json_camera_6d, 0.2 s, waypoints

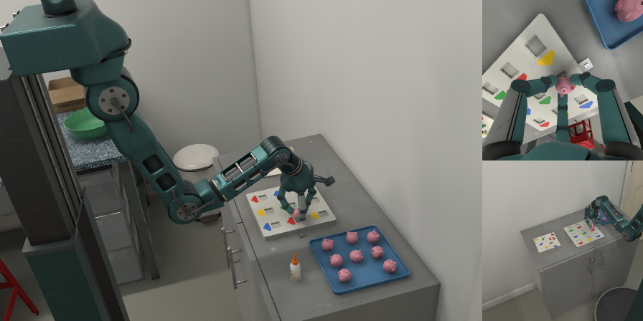R 166 145 1422, 11 84 53, -80 39 -46, 26, tips 0 -19 152, 19 11 152, -19 11 152. Base. Camera 943, -11 -84 -53
{"arm": {"position": [0.166, 0.145, 1.422], "rotation": [0.592, 0.375, -0.713, -0.799, 0.390, -0.458], "gripper": 0.026, "thumb": [0.000, -0.019, 0.152], "index": [0.019, 0.011, 0.152], "middle": [-0.019, 0.011, 0.152]}, "base": [0.000, 0.000, 0.000]}

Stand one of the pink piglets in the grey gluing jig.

{"arm": {"position": [0.168, 0.150, 1.426], "rotation": [0.585, 0.383, -0.715, -0.805, 0.387, -0.450], "gripper": 0.011, "thumb": [0.000, -0.011, 0.149], "index": [0.009, 0.005, 0.147], "middle": [-0.009, 0.005, 0.148]}, "base": [0.000, 0.000, 0.000]}
